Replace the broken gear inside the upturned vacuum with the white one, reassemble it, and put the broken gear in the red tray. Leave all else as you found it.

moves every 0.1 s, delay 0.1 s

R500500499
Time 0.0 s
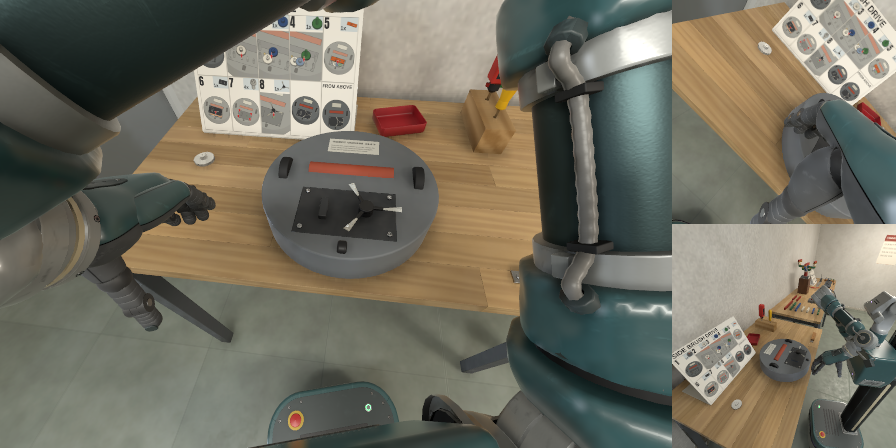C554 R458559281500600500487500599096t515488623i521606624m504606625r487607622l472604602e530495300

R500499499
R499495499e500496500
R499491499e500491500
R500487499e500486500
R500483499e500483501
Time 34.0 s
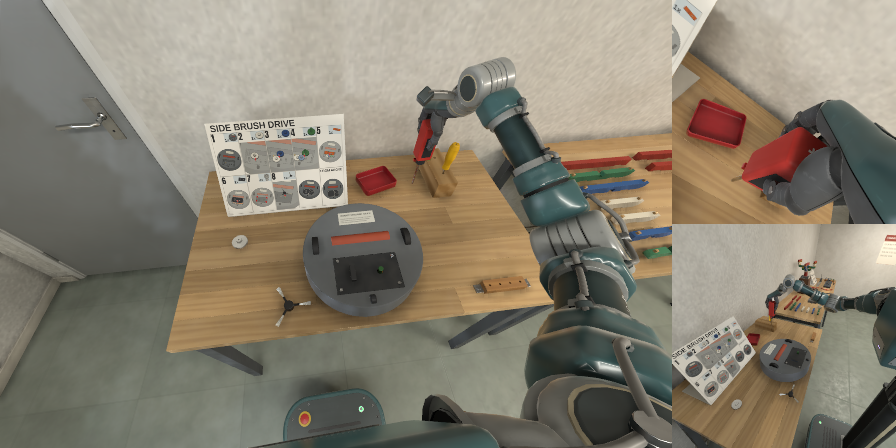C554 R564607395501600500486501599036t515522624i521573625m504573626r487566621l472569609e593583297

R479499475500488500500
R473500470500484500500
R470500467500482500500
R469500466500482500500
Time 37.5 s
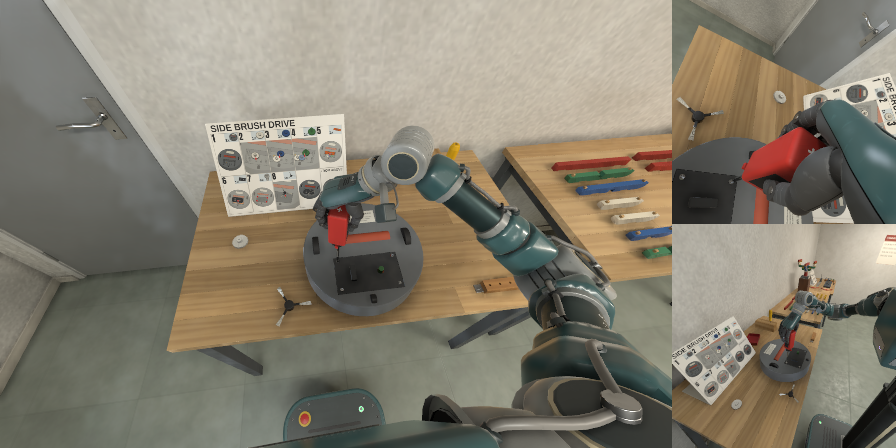C554 R505614331501600499403501524036t515522624i521573625m503573625r487566621l472569609e592597289

R499503499
R499503499
R499502499
R499501499
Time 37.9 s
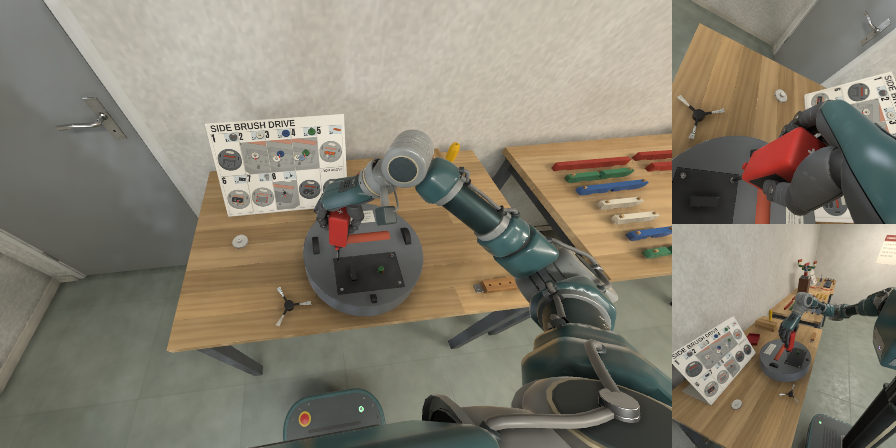C554 R505615331500600499403501523036t515522624i521573625m503573625r487566621l472569609e592597288

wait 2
R500502499t502540484i499477494m501486496r501497499
R500504499t504546479i499473492m501484495r501496499
R499506499t504548478i499471491m501482494l500498500
hold
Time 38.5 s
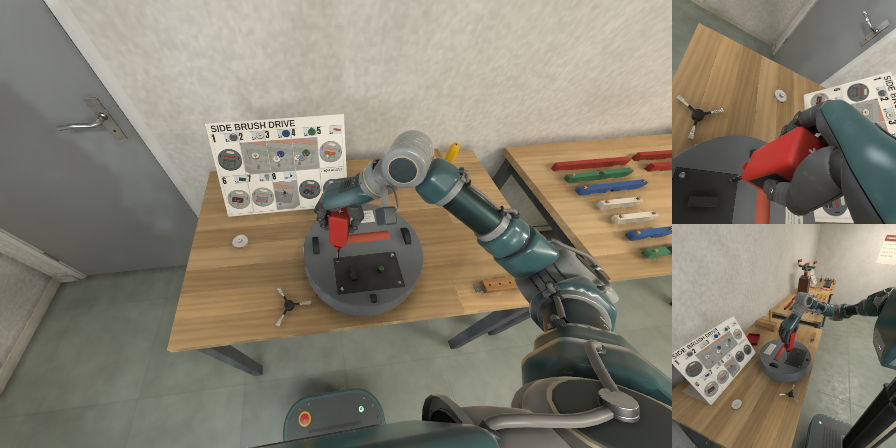C554 R505616332500600500403500524035t516523624i522573625m504573625r488566621l472569609e592597289

R500507499i498471490
hold
hold
R500508498
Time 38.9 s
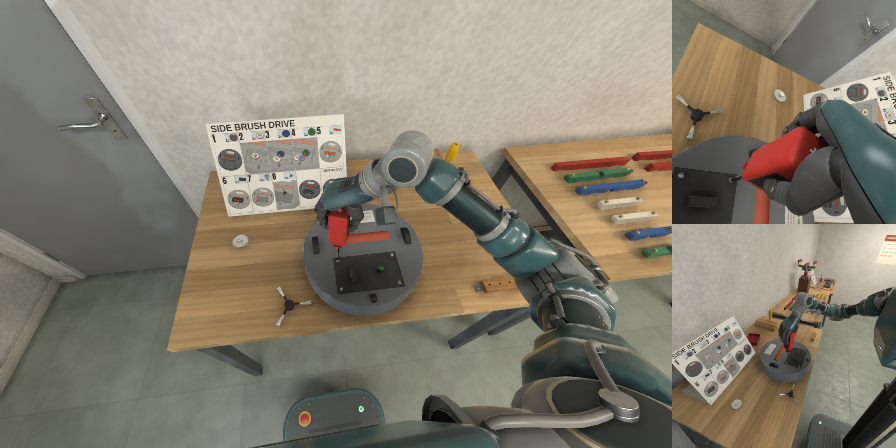C554 R505616332500600500403500524035t515523624i520573625m503573625r487565621l472567609e592597289

hold
hold
Rt505547477i501471491m501483495r501495499
hold
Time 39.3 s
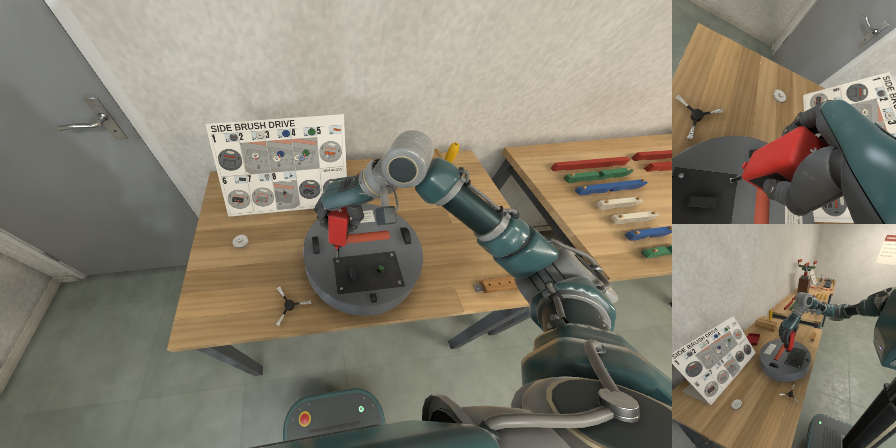C554 R505616332500600500403500524035t515523624i519573625m503573625r487565621l472567609e592597289

R500508498
R500507498t505547477r501495499
hold
R500507499r500497499
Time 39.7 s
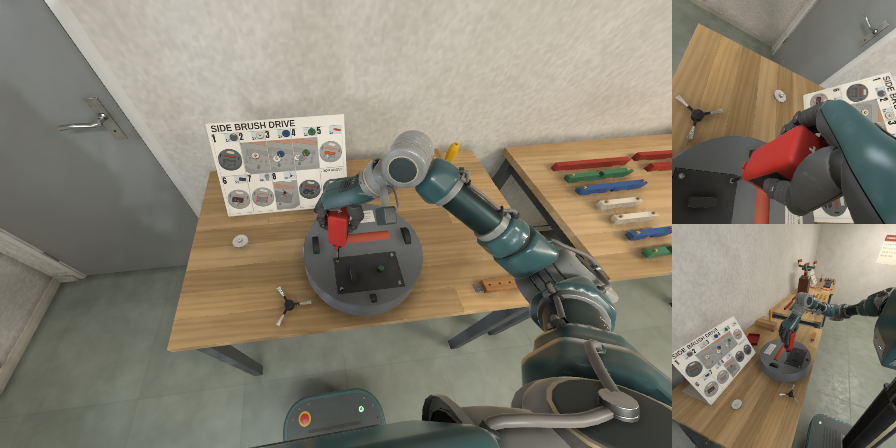C554 R505616332500600500403500524035t516523624i522573626m504574626r488563621l472567609e592597289

Rr500499500
hold
hold
Rr500501500
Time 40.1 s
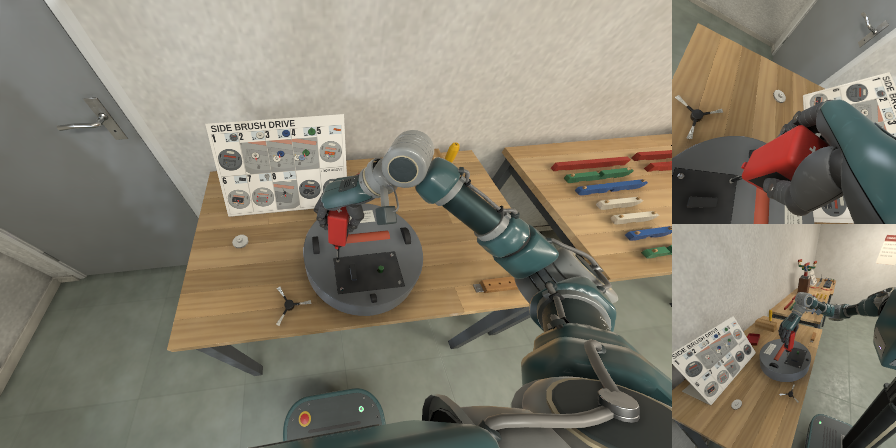C554 R505616332500600500403500524035t516523624i522573626m504574626r487563621l472567609e592597289

hold
hold
Rr501497499
hold
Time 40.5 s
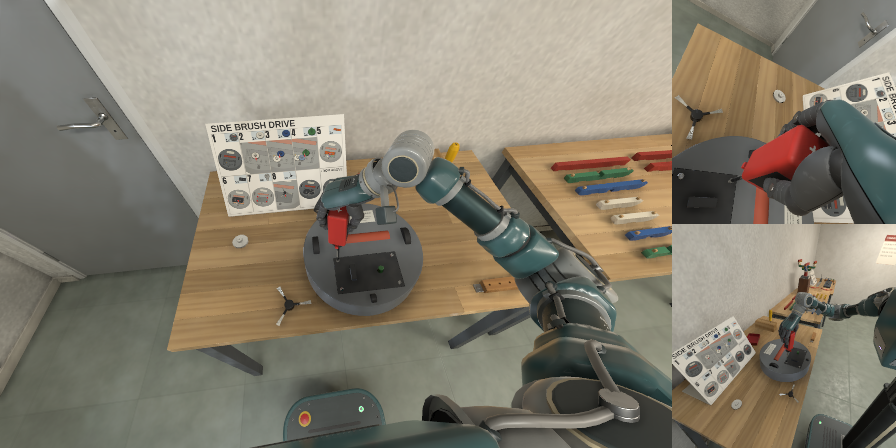C554 R505615332500600500403500524035t516524624i522574626m504574626r487564621l472567609e592597289

hold
R500508498
hold
R500507498
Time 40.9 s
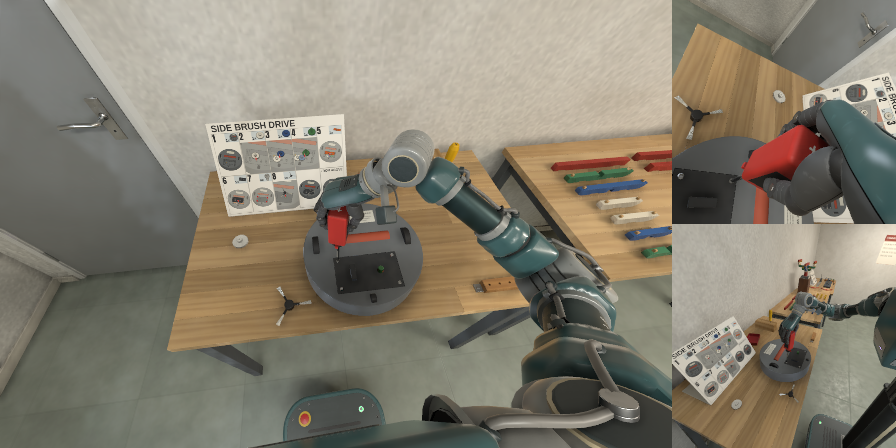C554 R505615332500600500403500524035t516524624i522574626m504574626r488563621l472567609e592597289

hold
hold
hold
hold
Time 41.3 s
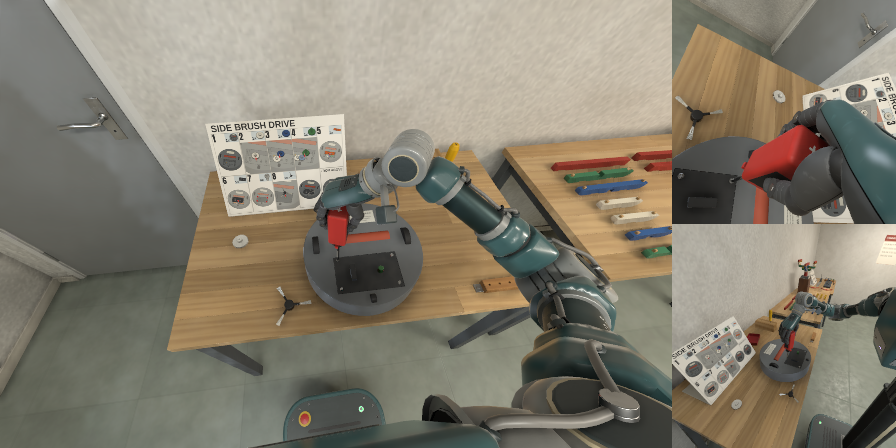C554 R505615332500600500403500524035t516524624i522574626m504574626r488563621l472567609e592597289

hold
R500505498t504544480i498472491m501483495r500499500
R499502497t504540483i498475492m501484495
R499498496500500500500t503537486i498477494m500485496
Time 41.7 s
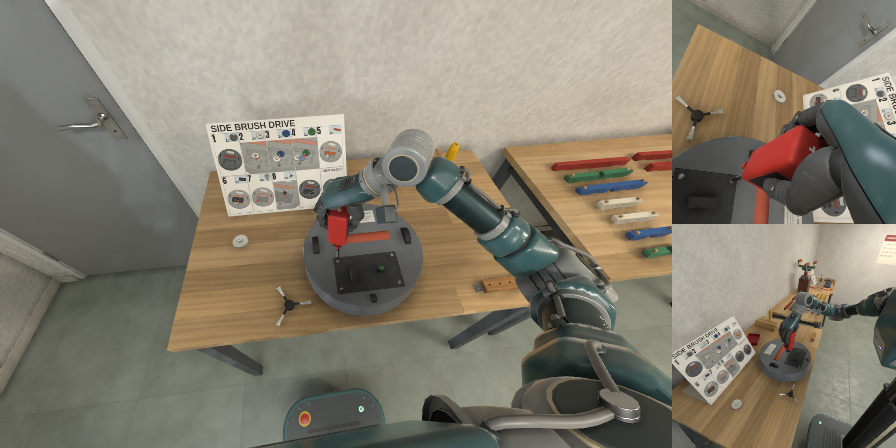C554 R505615332500600500403500524035t516523624i522574626m504574626r488563621l472567609e592597289

R499494496t503534487i499478494m500486496r500501500
R499491497t502533488i499479494m500487496
R499491496t502531489i499480495
R499494491t502530490r500499500
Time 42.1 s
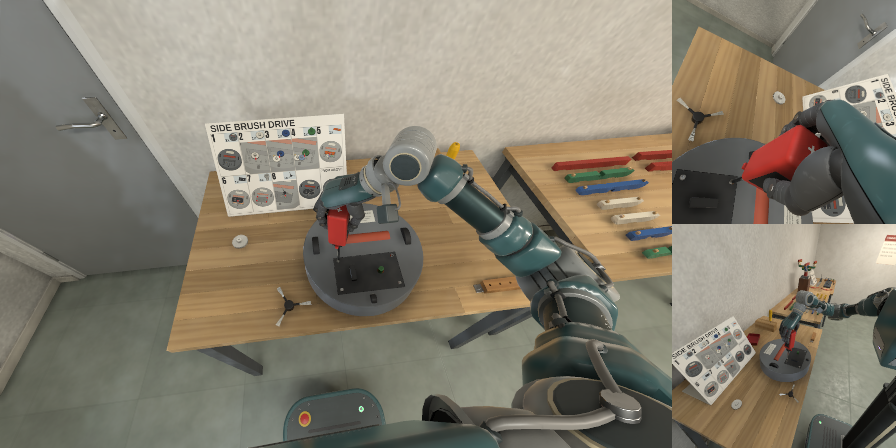C554 R504613330500600500403500524036t516523624i521574626m504574626r487563621l472567609e592597289

R501497484
R502497473t502529490i500481495m501488496
R503497464m501488497r500501500
R503499463t501529491r500502500
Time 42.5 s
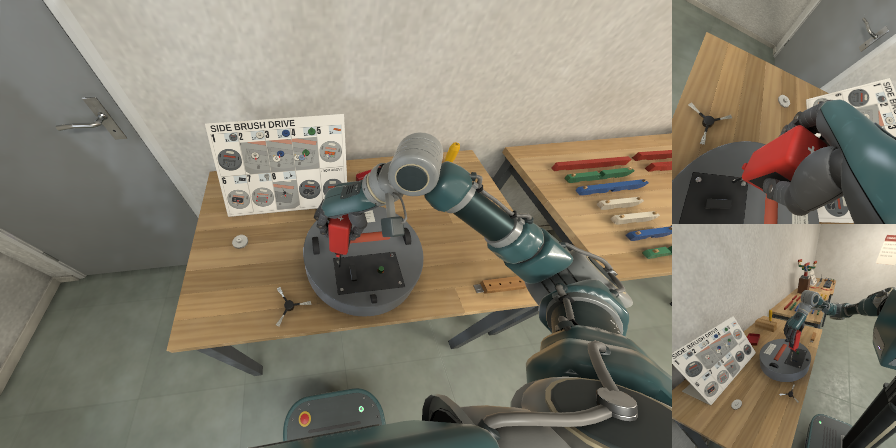C554 R505612322500600500403500524036t516523624i521574626m504574626r487563621l472567609e595596286

R503501468m500488497
R501503479i499482496r501499500
R500503488t502529491r501497499
R499502494
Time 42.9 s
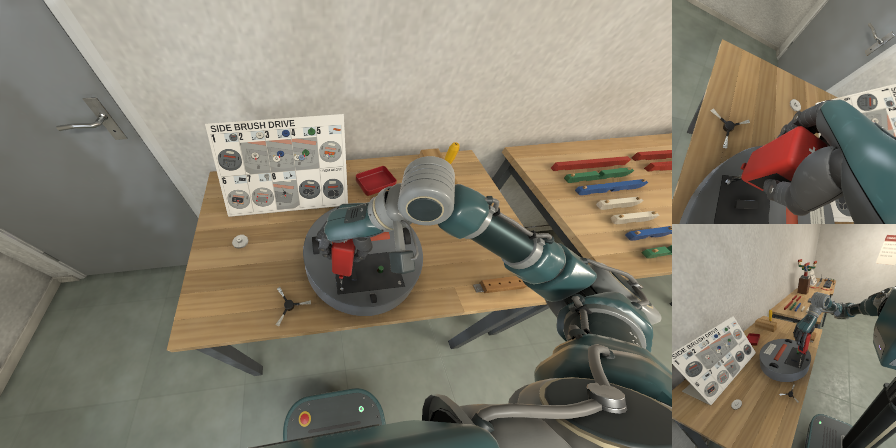C554 R507612311500600500403500524036t515522624i522573626m504574626r487564621l472567609e600596281

R499500497499500500500r500499500
hold
hold
R499501500t503529491r500501500
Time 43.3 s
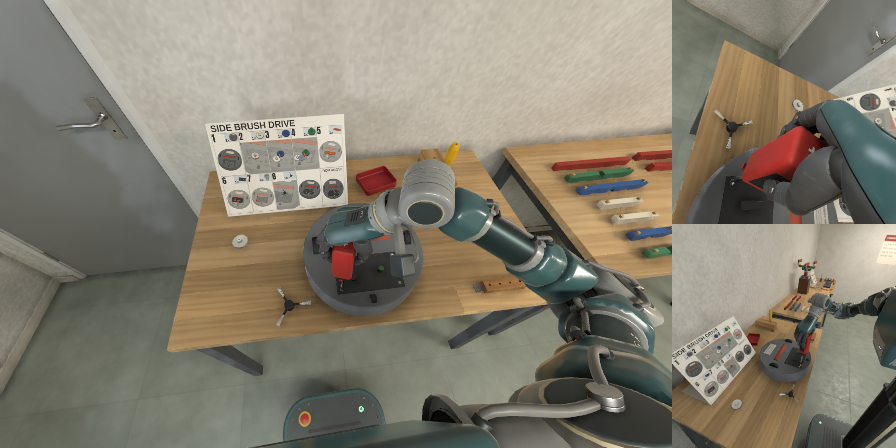C554 R507613310500600499403500524036t515522624i522573626m504574626r487563621l472567609e600596280

R499504501
R499505501
R499504500r501499500
R499503499
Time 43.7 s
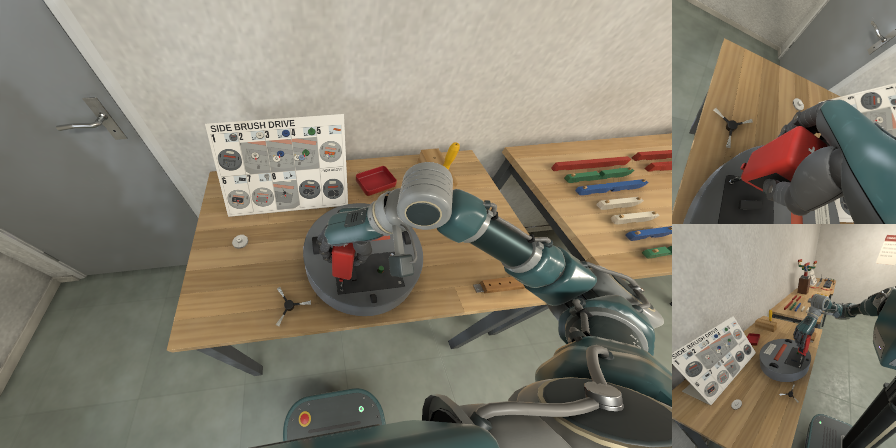C554 R507615311500600499403500524036t516522624i522573626m504574626r487564621l472567609e600596280

R499504498
hold
hold
Rr500501500
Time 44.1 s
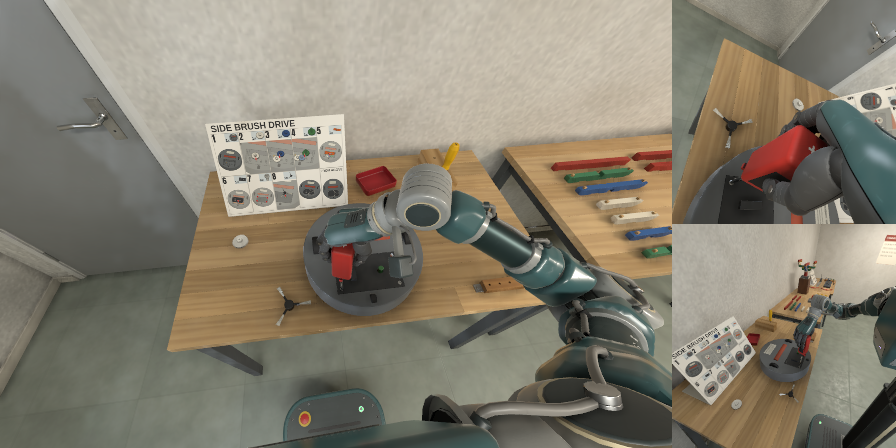C554 R507615311499600500403500524036t516522624i522573626m504574626r488563621l472567609e600597280

hold
hold
R499497498
R499493498m500489497r500499500
